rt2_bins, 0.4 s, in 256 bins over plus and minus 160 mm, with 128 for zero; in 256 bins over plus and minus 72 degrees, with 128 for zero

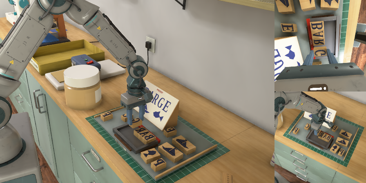R 547 8 955, 0 0 -100, -98 -18 0, 44. Base. Camera 167 -812 1561, 38 80 -47, 91 -42 2

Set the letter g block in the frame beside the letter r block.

0 129 127 116 128 128 128 168 128 128 128
